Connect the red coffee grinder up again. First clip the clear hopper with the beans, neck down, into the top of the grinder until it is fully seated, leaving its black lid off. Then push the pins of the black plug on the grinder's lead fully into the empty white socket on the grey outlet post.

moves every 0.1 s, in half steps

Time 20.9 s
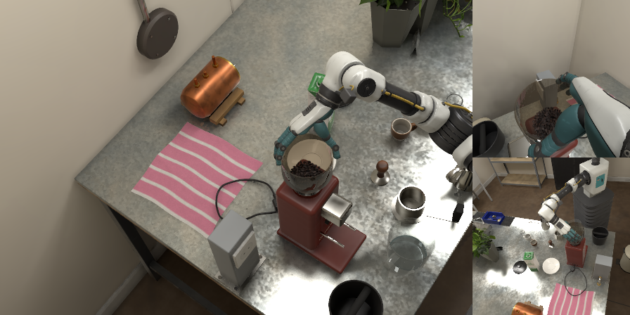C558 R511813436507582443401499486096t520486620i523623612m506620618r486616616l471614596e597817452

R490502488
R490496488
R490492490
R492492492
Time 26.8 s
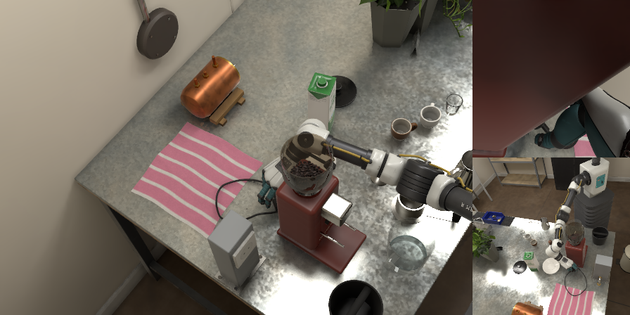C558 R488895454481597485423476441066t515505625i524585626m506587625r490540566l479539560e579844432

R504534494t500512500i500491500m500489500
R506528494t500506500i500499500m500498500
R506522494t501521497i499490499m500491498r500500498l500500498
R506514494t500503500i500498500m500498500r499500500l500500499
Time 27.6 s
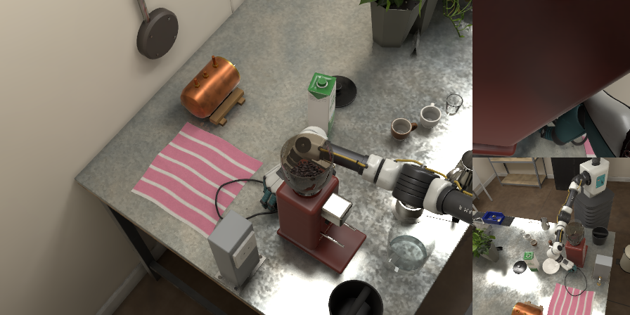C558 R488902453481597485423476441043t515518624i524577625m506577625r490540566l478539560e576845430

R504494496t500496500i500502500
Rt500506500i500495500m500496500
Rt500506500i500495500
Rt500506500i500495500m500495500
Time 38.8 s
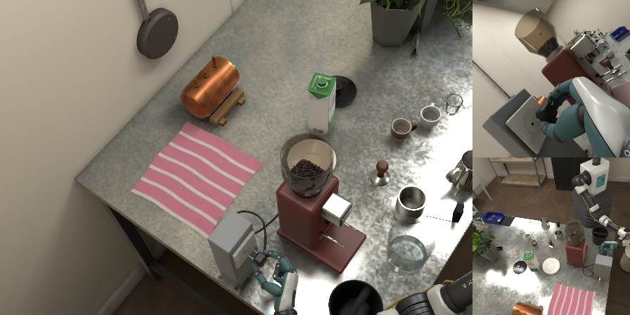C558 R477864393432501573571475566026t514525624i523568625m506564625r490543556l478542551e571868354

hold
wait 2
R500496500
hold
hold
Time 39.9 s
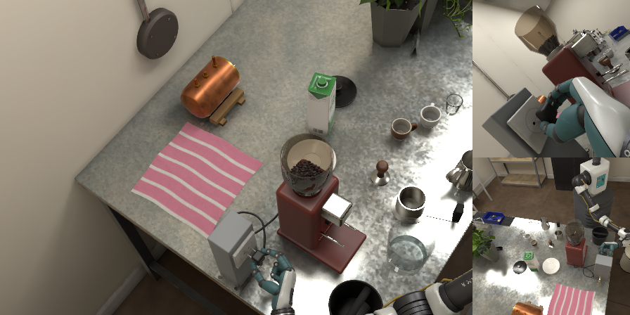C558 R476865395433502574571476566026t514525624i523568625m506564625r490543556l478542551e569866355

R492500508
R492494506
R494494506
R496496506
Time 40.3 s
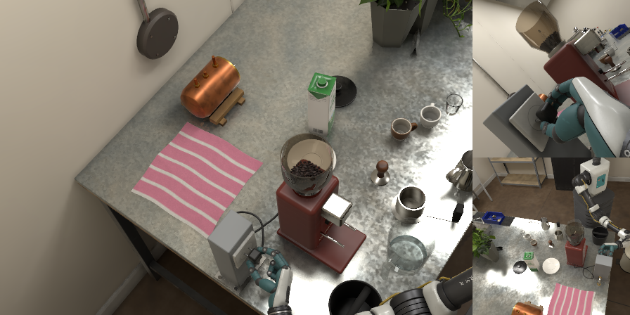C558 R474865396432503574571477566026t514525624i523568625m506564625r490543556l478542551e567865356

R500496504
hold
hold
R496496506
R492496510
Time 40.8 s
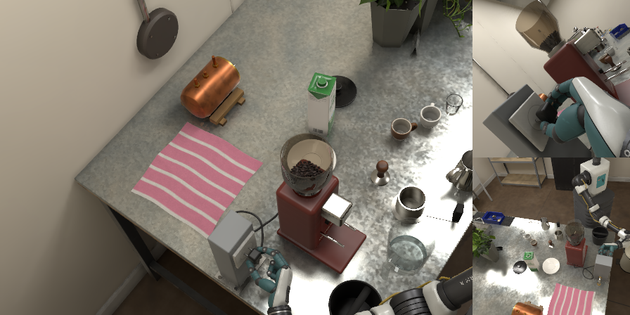C558 R474865396432503573571477566026t514525624i523568625m506564625r490543556l478542551e567865357

R487494514
R485494515
R485496515
R483496517
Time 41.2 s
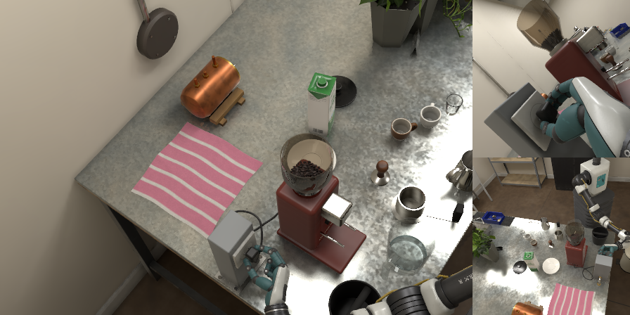C558 R472865397432503574571477566026t514525624i523568624m506564625r490543556l478542551e564862358

R479496521
R477496523t503527491i499488497m499486494
R477496523
R479496523
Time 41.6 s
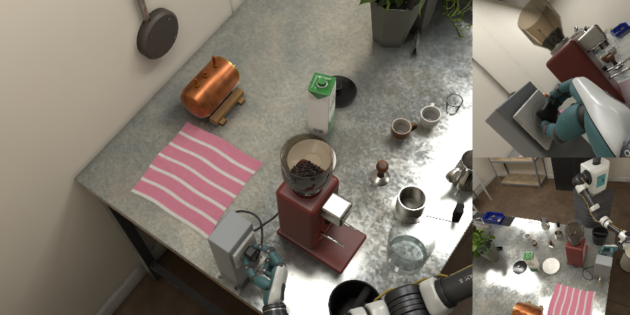C558 R471865398432503574571477566025t514526623i524569625m506565625r490543556l478542551e562860358

hold
hold
R487496518
R494496512
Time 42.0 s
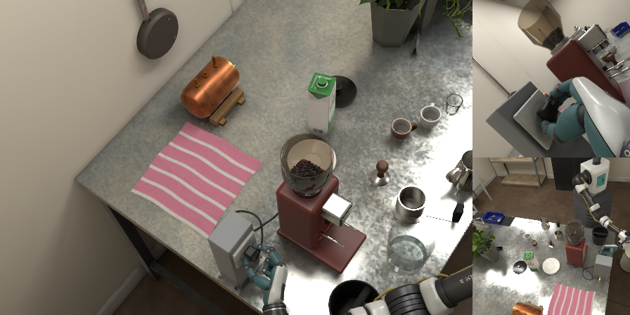C558 R471865398432503573571477567026t514526623i524569625m506565625r490543556l478542551e562860359

R500496508
R502496506
R504496504
R504496502
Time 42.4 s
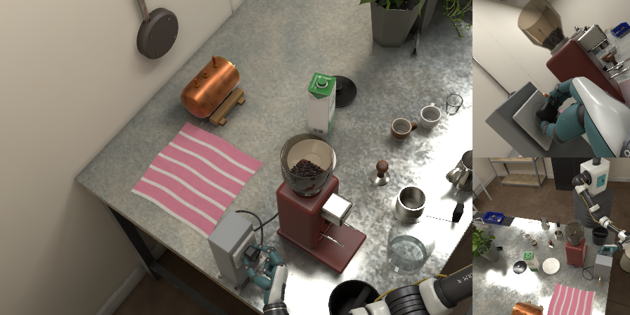C558 R471865398432503573571477567026t514526624i524568625m506564625r490543556l478542551e564862358

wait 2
Rt502514497i499494499m500493498
R504496502t500501500i500501500m500499500
Rt500498500i500502500m500502500
R506496498t500497500i500504500m500504500
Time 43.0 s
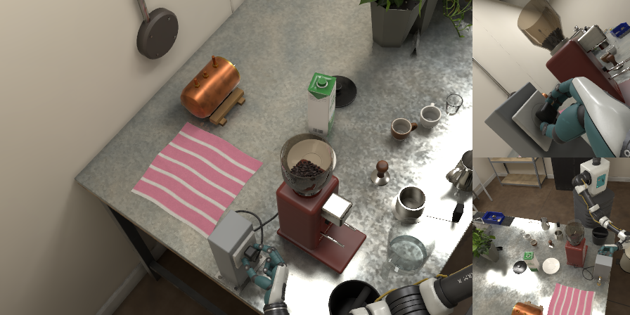C558 R471865398432503573571477566029t514523624i524569625m506565625r490543556l478542551e564863358

R516488489t500491499i500511500m500514499r500499502l500499501
R531478479502500502500t501486500i500513501m500518500r500499504l501498505
R543456478508500510500i500509501m500514500l500499503
R545436482513502517500t501494500i500504500r500499506l501499505
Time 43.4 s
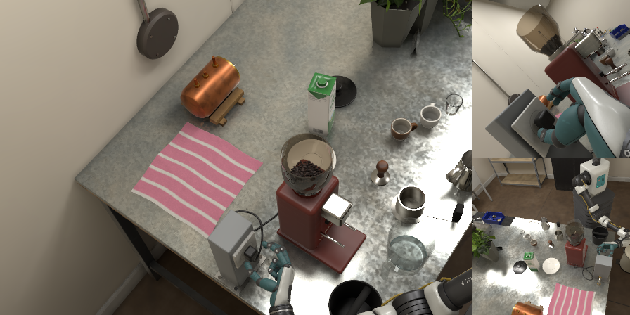C558 R476861395432500573572477566056t515511624i524582626m506581625r490542560l478540555e570867356

R543424488517502521500t501500500l501499504
R540424494517500521500t500502500r500499505
R532436495515500519500i500501500r500499503l501499502
R526450497511500514500m501500500r500500502l500500501
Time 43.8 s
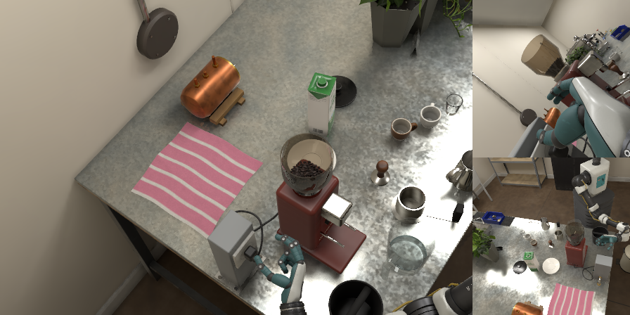C558 R484846394434483573575480564057t515511624i524582625m506583625r490540565l479539559e575871353

R514470497r500500501l500500501
hold
R504494498502500502500
hold
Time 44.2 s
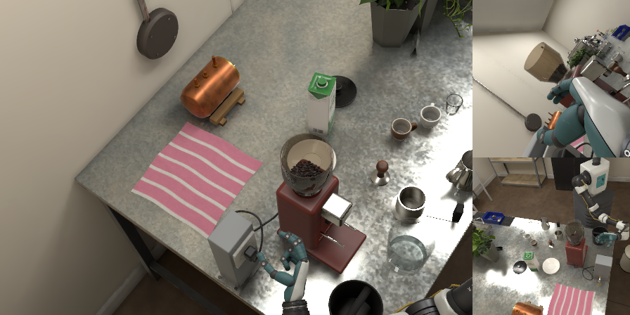C558 R485842394434479572575481563057t515511624i524583625m507583625r490540566l478539560e576871352

hold
R502498498
hold
hold
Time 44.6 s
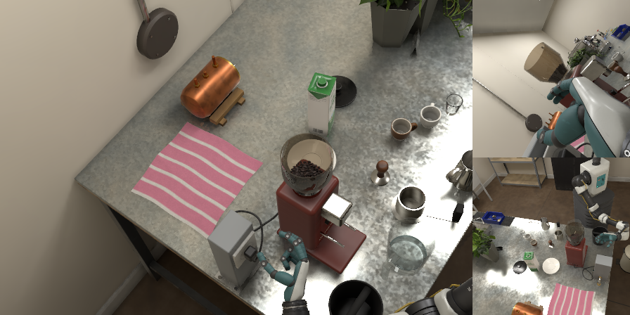C558 R485843394434478572575481563057t515511624i524583625m507583625r490540566l478539560e576871352

hold
hold
hold
hold
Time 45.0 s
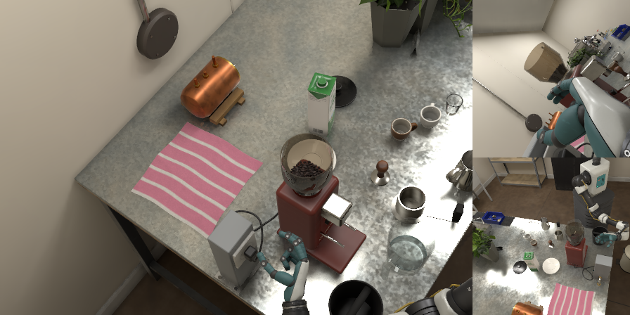C558 R485843394434479572575481563057t515511624i524583625m507583625r490540566l478539560e576871352

hold
hold
hold
hold
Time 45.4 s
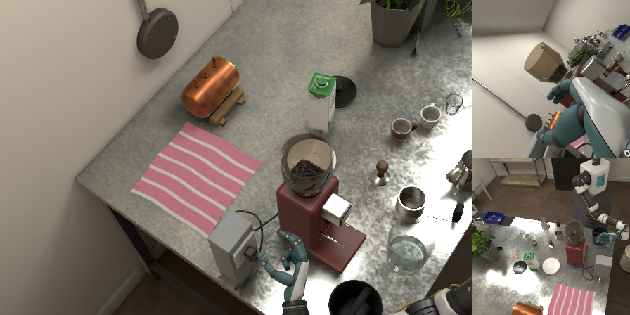C558 R485843394434479572575481563057t515511624i524583625m507583625r490540566l478539560e576871352

done
